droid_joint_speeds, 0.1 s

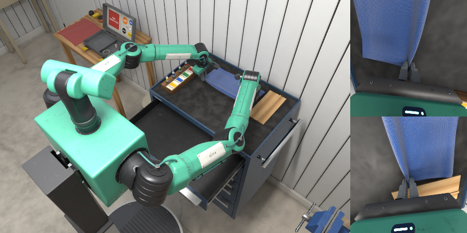R joints 64 6 -47 40 -140 85 -66, 814 -148 979, 13 -1 -99, 99 -2 13, 7. L joints 81 12 -104 41 -88 67 -61, 813 158 979, 13 0 -99, -99 3 -13, 7. Torso joints 796. Base. Camera -121 -605 2175, 41 46 -79, 68 -73 -7

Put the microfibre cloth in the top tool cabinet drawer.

[-0.02, 0.04, 0.00, 0.12, 0.00, 0.06, 0.05, 0.95, 0.04, 0.07, -0.01, 0.16, -0.02, 0.01, 0.09, 0.95, 0.001, 0.000, 0.000, 0.00]
